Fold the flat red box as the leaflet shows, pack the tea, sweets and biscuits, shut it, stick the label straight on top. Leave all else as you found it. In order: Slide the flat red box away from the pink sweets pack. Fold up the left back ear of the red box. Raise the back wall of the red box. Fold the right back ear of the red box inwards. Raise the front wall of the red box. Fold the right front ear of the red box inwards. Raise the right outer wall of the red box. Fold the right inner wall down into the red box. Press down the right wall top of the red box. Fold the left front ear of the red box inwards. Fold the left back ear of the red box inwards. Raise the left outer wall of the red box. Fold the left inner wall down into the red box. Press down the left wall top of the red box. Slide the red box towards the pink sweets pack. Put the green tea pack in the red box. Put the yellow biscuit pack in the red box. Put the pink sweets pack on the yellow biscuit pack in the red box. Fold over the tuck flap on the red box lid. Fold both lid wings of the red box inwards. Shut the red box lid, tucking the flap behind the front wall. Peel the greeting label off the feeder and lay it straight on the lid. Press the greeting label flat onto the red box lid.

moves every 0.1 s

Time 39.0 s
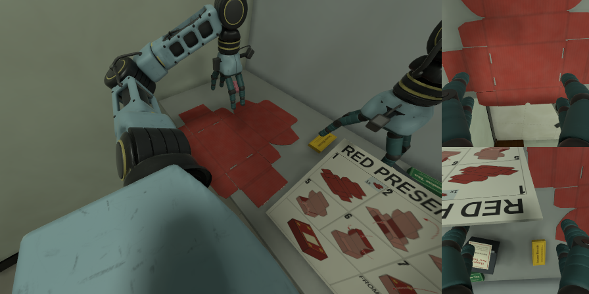C553 R573571303500600500447500585112t519434631i519566631m481566631r481434631e566513226 L501577366500600500552500415111t519566631i519434631m481434631r481566631e435554345 E558552

R500499498 L500499499
R500498498 L500497499
R500493498e500495502 L500493499e500493500
R499486499e500487502 L499485498e500486500
R499477499e500478502 L499477498e500477500
R499471498e499473502 L499470498e500471500
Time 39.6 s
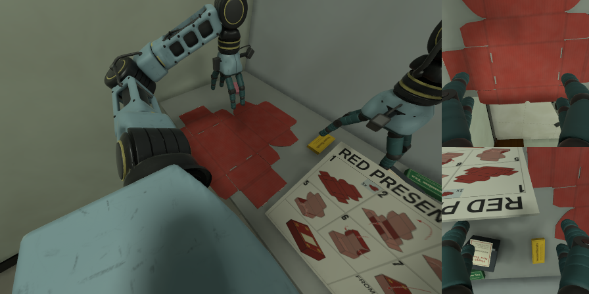C553 R573571303500600500447500585112t519434631i519566631m481566631r481434631e566514226 L501576366500600500552500415111t519566631i519434631m481434631r481566631e435554345 E558552

R500464498e498471501 L500464498e502467501
R500464498e498471501 L500464499e502467501
R500466498e499472502 L500466499e501469501
R499470498e499473502 L499470499e500470500
R499473499e500474502 L499473498e500472500
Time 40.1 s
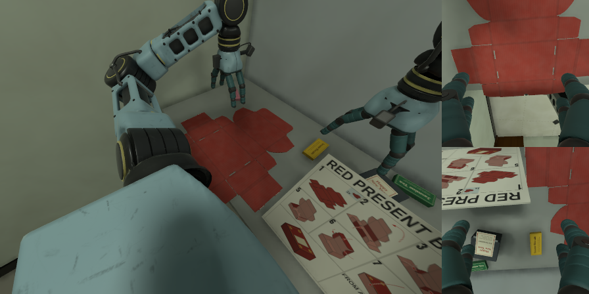C553 R573569303500600500447500585112t519434631i519566631m481566631r481434631e566513226 L501575366500600500552500415111t519566631i519434631m481434631r481566631e436553345 E558552

R499472499e500473502 L499472498e500471500
R500471498e500472502 L500470498e500471500
R500470498e499472501 L500469498e501470500
R500471498e499473501 L500470498e501471500
R499472498e499474502 L500471498e500472500
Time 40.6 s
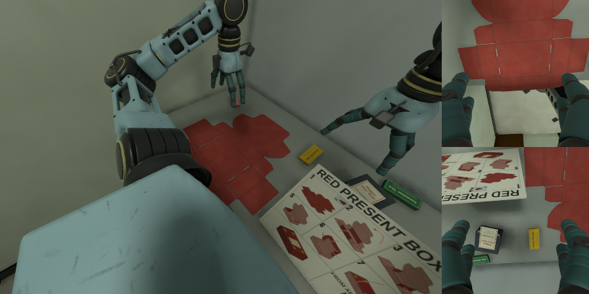C553 R573569303500600500447500585112t519434631i519566631m481566631r481434631e566513226 L501575366500600500552500415111t519566631i519434631m481434631r481566631e436553345 E558552

R499473498e500474502 L500473499e500472500
R499475498e500474501 L499475499e499473500
R500480498e501476502 L499480498e499476499
R500487498e501484502 L499487498
hold
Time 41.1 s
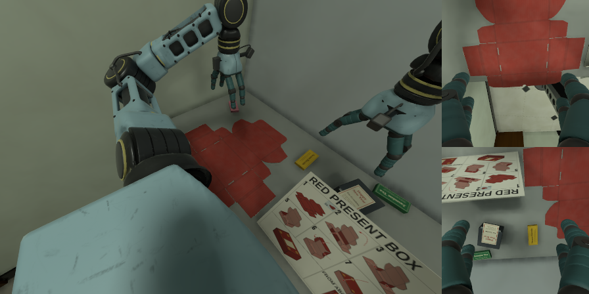C553 R573571303500600500447500585112t519434631i519566631m481566631r481434631e566513226 L501576366500600500552500415111t519566631i519434631m481434631r481566631e435554345 E558552

L500497499
hold
hold
hold
hold
L499500500501499499500
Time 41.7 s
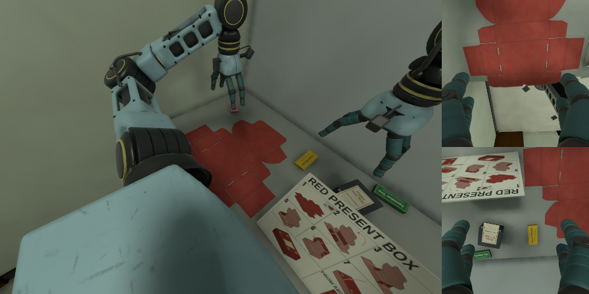C553 R573571303500600500447500585112t519434631i519566631m481566631r481434631e566513226 L501577366500600500552500415111t519566631i519434631m481434631r481566631e435554345 E558552

L497504505501497498500
L495512515502492495500
L491522526503487493500e491525493
L487534536504481490500e490540489
L486548543505477488500e493554485
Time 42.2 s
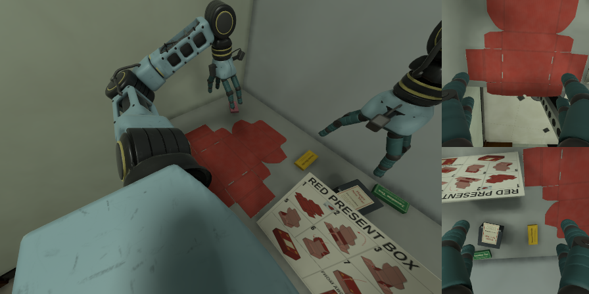C553 R573571303500600500447500585112t519434631i519566631m481566631r481434631e566513226 L498584376508600503565497424111t519566631i519434631m481434631r481566631e433561343 E558552

L489563545505475487500e499565481
L496579542505474487500e508573476
L509592533505476488500e521580472
L528600521505479489500e536582467
L552600506506484491500e553580464
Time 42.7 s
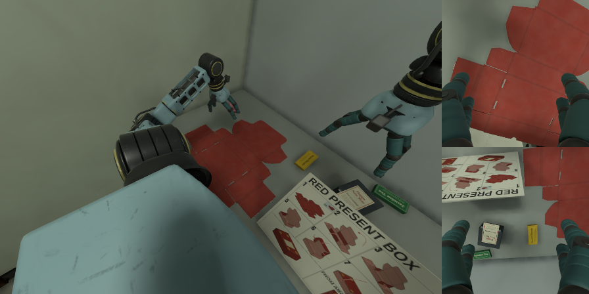C553 R573571303500600500447500585112t519434631i519566631m481566631r481434631e567513226 L501618391523596513585487449111t519566631i519434631m481434631r481566631e437590333 E558552

L578592490507490492500e569572461
L603576474509497492500e581561458
L623554460511503491500e588547456
L634528449514508491500e590533456
L634505441515510490500e586519456
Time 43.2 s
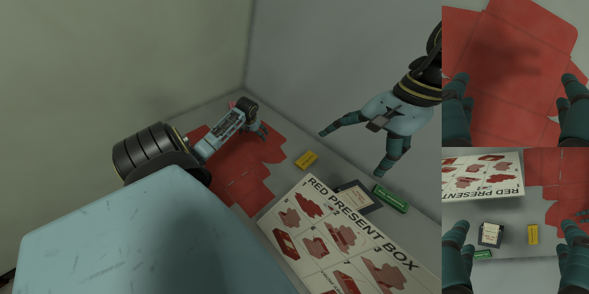C553 R573571303500600500447500585112t519434631i519566631m481566631r481434631e566513226 L543645380532591525584484449111t519566631i519434631m481434631r481566631e467613317 E558552

L626485438516512490500e578508458
L611471440515512489500e567499462
L592465446513511490500e555494468
L569466457511508491500e541493475
L545474470508506494500
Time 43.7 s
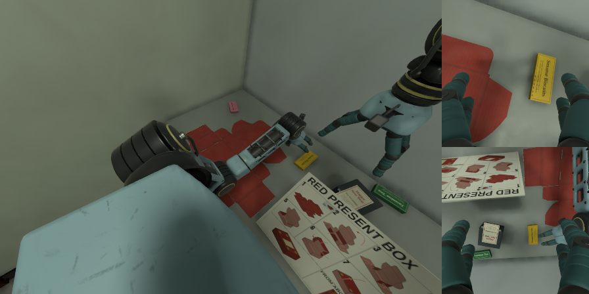C553 R573571303500600500447500585112t519434631i519566631m481566631r481434631e565513227 L583634359547581535574485435111t519566631i519434631m481434631r481566631e493614303 E558552

L524484483
hold
hold
hold
hold
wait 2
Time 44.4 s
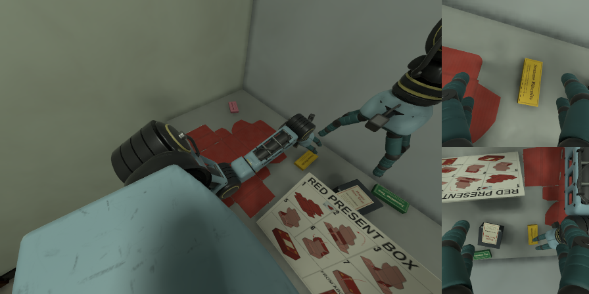C553 R573571303500600500447500585112t519434631i519566631m481566631r481434631e566513227 L587632356550579536573485433111t519566631i519434631m481434631r481566631e497613301 E558552

L499498498
hold
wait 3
B498503500
B494510499
B489519498
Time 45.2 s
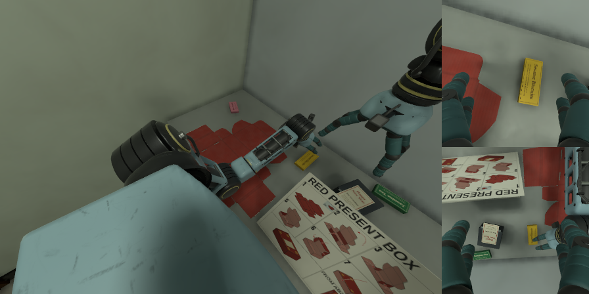C553 R573571303500600500447500585112t519434631i519566631m481566631r481434631e564513227 L587632356549579536573485433111t519566631i519434631m481434631r481566631e495613302 E558552

B484527497
B479534496
B475541495
B472547495
B469553494
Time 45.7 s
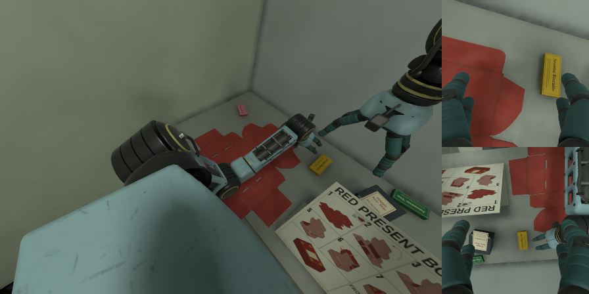C552 R572571303500600500447500585112t519434631i519566631m481566631r481434631e565513227 L587631356550579536573485433111t519566631i519434631m481434631r481566631e496613301 E558552

B466557494
B464560493
B463562494
B463563493
B463563493
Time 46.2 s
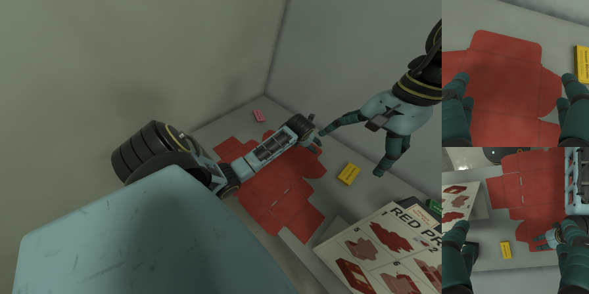C553 R573571303500600500447500585112t519434631i519566631m481566631r481434631e562513228 L587631356550579536573485433111t519566631i519434631m481434631r481566631e493613303 E558552

B463562493
B464560494
B466556494
B469552494
B472546495
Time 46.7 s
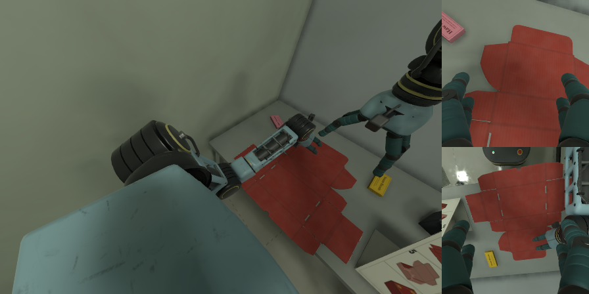C553 R573571303500600500447500585112t519434631i519566631m481566631r481434631e567513226 L587631356550579536573485433111t519566631i519434631m481434631r481566631e497613301 E558552

B476540496
B480533496
B485526497
B489518498
B494510499
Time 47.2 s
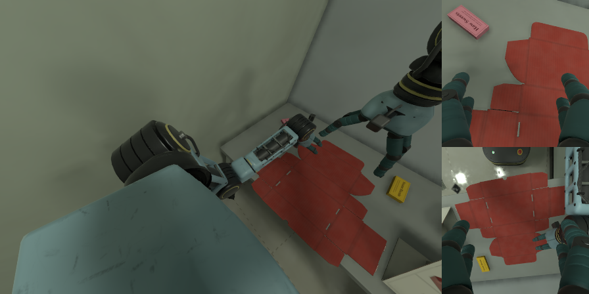C553 R573571303500600500447500585112t519434631i519566631m481566631r481434631e567513226 L588631356550579536572485433111t519566631i519434631m481434631r481566631e498613300 E558552

hold
hold
L500499498
hold
hold
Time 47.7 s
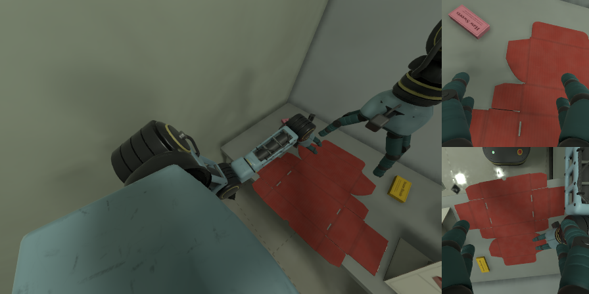C553 R573571303500600500447500585112t519434631i519566631m481566631r481434631e565513227 L587631356550579536573485433111t519566631i519434631m481434631r481566631e496613301 E558552

hold
hold
hold
E498500
E482502
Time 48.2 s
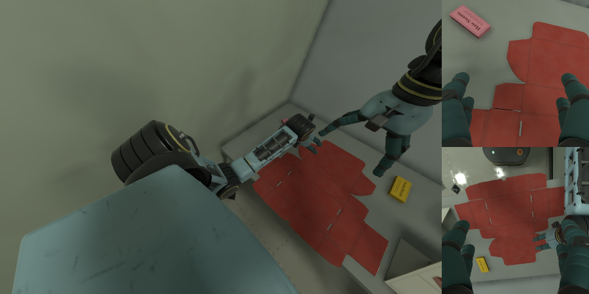C553 R573571303500600500447500585112t519434631i519566631m481566631r481434631e566513227 L587631356550579536573485433111t519566631i519434631m481434631r481566631e496613301 E558552

E454505
E418509
E387512
E368514
E365514
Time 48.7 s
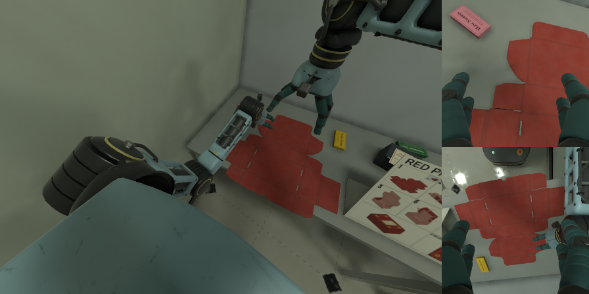C555 R545570325500600500422500563112t519434631i519566631m481566631r481434631e564513251 L541631380535579550591485460111t519566631i519434631m481434631r481566631e474613298 E539555

E379513
E408510
hold
hold
hold
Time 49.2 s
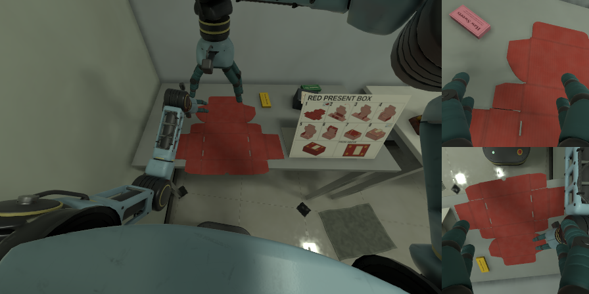C558 R492569339500600500401500515112t519434631i519566631m481566631r481434631e545512284 L461630384505579561598485511111t519566631i519434631m481434631r481566631e444612279 E509558

hold
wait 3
R500500498
R495501497499500503500
R484505495497502509500
R467508492494504517500
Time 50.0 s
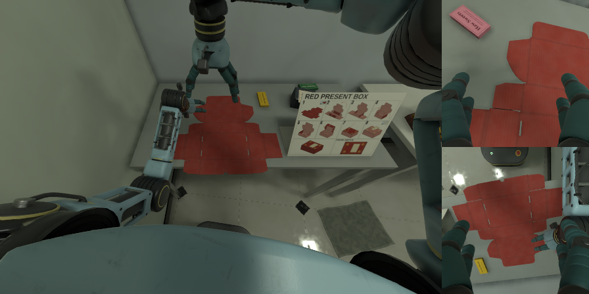C558 R489570338497600499401498515112t519434631i519566631m481566631r481434631e545512284 L459630384504579561598485512111t519566631i519434631m481434631r481566631e443612279 E508558

R449510489490507527500
R433507486485510536500
R422499487481513545500
R419487495478517553500
R427474510477521560500
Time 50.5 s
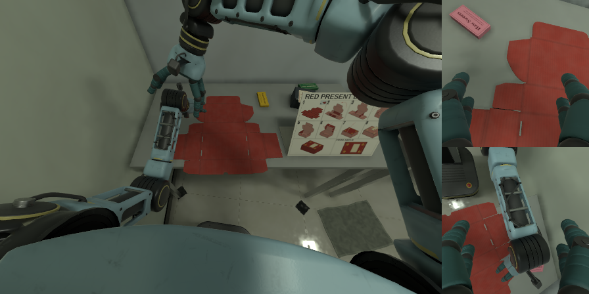C558 R465572334457589485412462529112t519434631i519566631m481566631r481434631e546523291 L459630384504579561598485512111t519566631i519434631m481434631r481566631e443612279 E508558

R445464534480526565500e524566523
R474461564486534566500e533575518
R511471594492544563500
R554492619496557555500
R595524632496568543500
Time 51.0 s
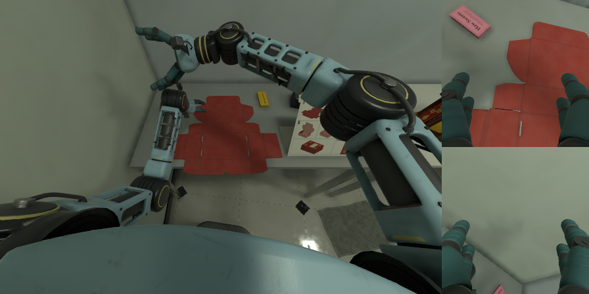C558 R451557360402514512497424565112t519434631i519566631m481566631r481434631e558551297 L459630383504579561598485512111t519566631i519434631m481434631r481566631e443612278 E508558

R621552626491575529500
R626566603485574517500
R610556571478567511500e509555481
R585531543474558512500e494539486
R565503521471549517500e483527491
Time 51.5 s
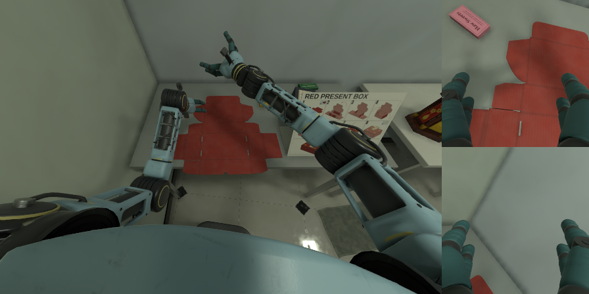C558 R495575402451501587573446541112t519434631i519566631m481566631r481434631e566578291 L459630383504579561598485512111t519566631i519434631m481434631r481566631e443612278 E508558

R556486506468542524500e476518495
R559484495466537528500e475514496
R565499486463533529500e478514495
R568522478461529527500e483515493
R566542470460524523500e488517492
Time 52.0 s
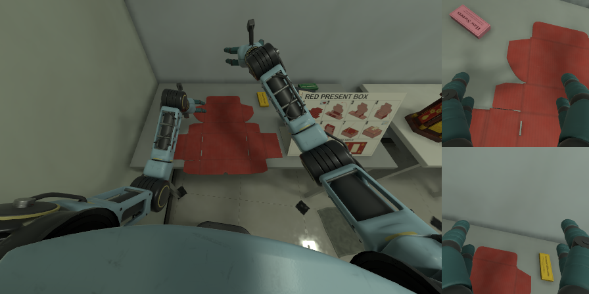C558 R521575401493537593599490512112t519434631i519566631m481566631r481434631e559585289 L459630383504579561598485512111t519566631i519434631m481434631r481566631e443612279 E508558

R558554465461519519500e492517490
R548556463465514515500e495516491
R537549464470510512500e497513492
R527539469476506509500e498509494
R517525477484504506500
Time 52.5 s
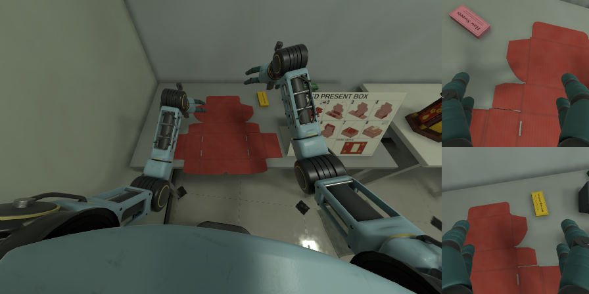C558 R539594389497571570599512492112t519434631i519566631m481566631r481434631e557592284 L459630383504579561598485512111t519566631i519434631m481434631r481566631e443612279 E508558

R509514487491502503500
hold
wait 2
R500499498
hold
L500501499t500498501i500503501m500503501r500497501
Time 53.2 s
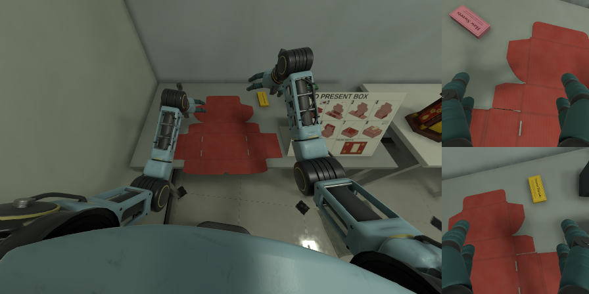C558 R542599384495578562598515489112t519434631i519566631m481566631r481434631e557593284 L459630383504579561598485512111t519566631i519434631m481434631r481566631e443612278 E508558

L500505499t500492503i500513504m500513504r500487504
L499510499t500495500i500505500m500505500r500495500
L499513498
L499514498t500500498i500499498m500499498r500501498
L499514498t500500499i500501500m500501500r500499500
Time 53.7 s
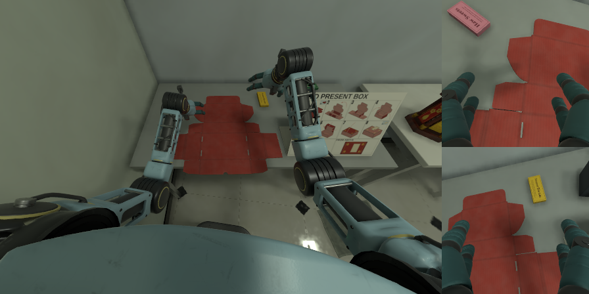C558 R542599384495578562598515489112t519434631i519566631m481566631r481434631e557593284 L459633383504579561598485512104t519560632i519440632m481440632r481560632e443612277 E508558

L499514499t500489502i500517503m500517503r500483503
L499514499t500495500i500504500m500504500r500496500
L499514499501499500500t500497499
L499515498t500499499i500497498m500497498r500503498
L499513498t500498500i500502500m500502500r500498500
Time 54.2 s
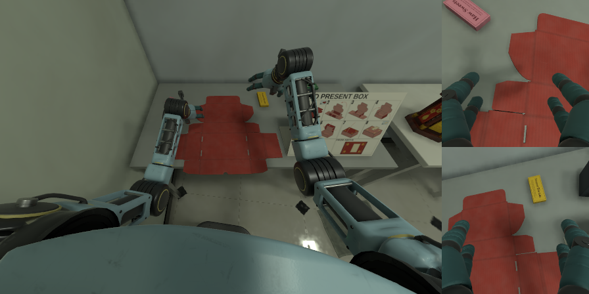C558 R542599384495578562598515489112t519434631i519566631m481566631r481434631e557593284 L458640383504579562598485513092t519554631i519446632m481446632r481554632e443613276 E508558

Lt500488501i500518501m500518501r500483501
L500503499t500498500i500502500m500502500r500499500
Lt500503499i500497498m500497498r500503498
Lt500506499i500492498m500492498
Lr500504499
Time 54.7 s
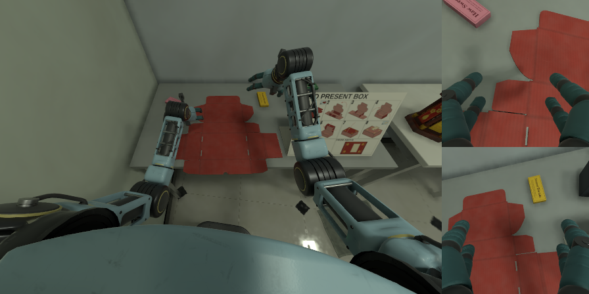C558 R542599384495578562598515489112t519434631i519566631m481566631r481434631e557593284 L458642383504579562598485513087t519552631i519449631m481449631r481551631e443614275 E508558

hold
hold
hold
R500499498
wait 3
R500513498t500502501i500497501m500497501r500503501 L500511499
R500527498t500508503i500488504m500488504r500512504 L500522499
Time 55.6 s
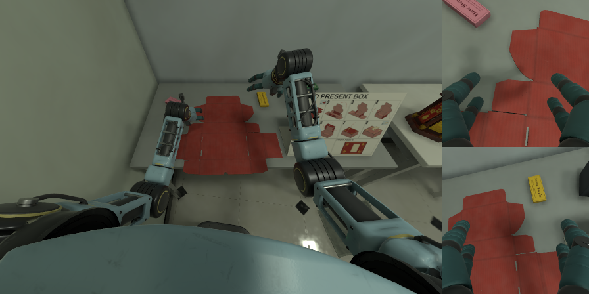C558 R542600384495578562598515489112t519434631i519566631m481566631r481434631e557593284 L458642383504579562598485513089t519553631i519447631m481447631r481553631e443614275 E508558

R500544498499500500500t500505501i500493502m500493502r500507502 L500533499
R500552499t500514503i500478504m500478504r500522504 L501534498
R500558499t500500498i500502498m500502498r500498498 L501525498
R500559498t500499498i500504497m500504497r500496497 L501513498500500500500
R500559498t500497497i500507496m500507496r500493496
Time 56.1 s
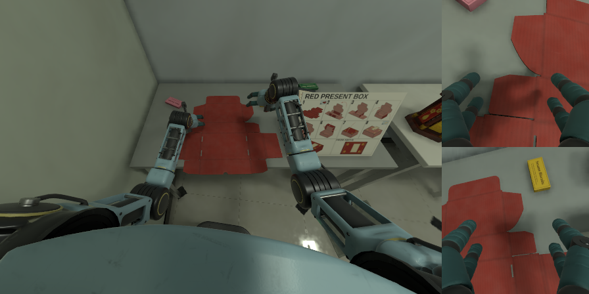C558 R542623384495579561598515488099t519442632i519557633m481557633r481443633e557600278 L458654383504579562598485513089t519553631i519447631m481447631r481553631e443614274 E508558

R500559498t500502499i500502498m500501498r500498498
R500560498t500503500i500498499m500498499r500502499
R501559497t500507501i500490502m500490502r500510502
R501556497t500519501i500471501m500471501r500529501
R501550497t500504500i500493501m500493501r500507501
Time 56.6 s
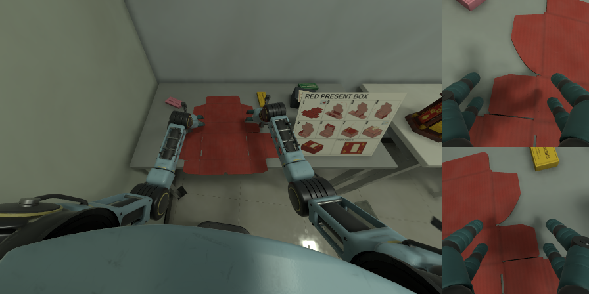C558 R542647384495579561598515489071t519455632i519542633m481542633r481458633e555603274 L459654383504579562598485513089t519553631i519447631m481447631r481553631e443614274 E508558

R500534498t500514499i500478498m500478498r500522498
Rt500491499i500513498m500513498r500487498
R500505499
hold
hold
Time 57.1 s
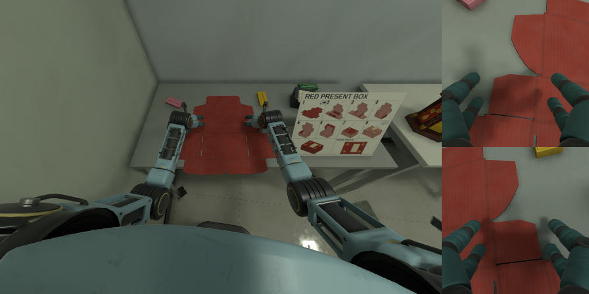C558 R542654384495579561598515489087t519448632i519551632m481551632r481449632e554604274 L459654383504579562598485513089t519553631i519447631m481447631r481553631e443614274 E508558

hold
hold
R500506499 L500507499
R500512499 L500513499
R500513499 L500513499
R500508498 L500508498
